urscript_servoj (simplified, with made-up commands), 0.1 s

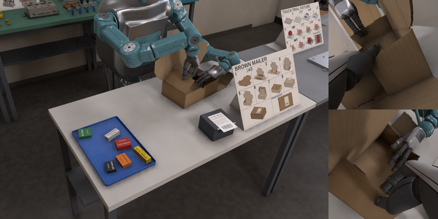R joints 94 14 -66 77 82 -103 -29, 532 -73 135, -1 -47 -88, 0 88 -47, 0, tips 15 41 123, 20 52 125, 5 53 125. L joints 46 21 -17 79 89 -90 -55, 510 112 5, -19 -44 -88, -17 90 -41, 29, tips 53 -104 74, 27 -143 97, 4 -154 99. Torso joints 218. Base. Camera 1388 -1044 905, -57 56 -60, 67 74 6
right: servoj([1.6417, 0.2393, -1.1446, 1.3521, 1.4237, -1.7892, -0.4989])
right: rq_move(255)
right: set_thumb([0.015, 0.041, 0.123])
right: set_index([0.020, 0.052, 0.125])
right: set_middle([0.005, 0.053, 0.125])
left: servoj([0.7959, 0.3597, -0.3023, 1.3778, 1.5585, -1.5639, -0.9557])
left: rq_move(177)
left: set_thumb([0.053, -0.104, 0.074])
left: set_index([0.027, -0.143, 0.097])
left: set_middle([0.004, -0.154, 0.099])
set_torso([0.218])
set_base([0.000, 0.000, 0.0000])

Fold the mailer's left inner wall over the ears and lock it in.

right: servoj([1.6221, 0.2873, -1.1093, 1.3879, 1.4449, -1.7663, -0.5139])
right: set_thumb([0.015, 0.044, 0.122])
right: set_index([0.021, 0.050, 0.124])
right: set_middle([0.005, 0.052, 0.125])
left: servoj([0.7847, 0.3563, -0.3042, 1.3595, 1.5546, -1.5614, -0.9654])
left: rq_move(176)
left: set_thumb([0.055, -0.103, 0.074])
left: set_middle([0.004, -0.153, 0.100])
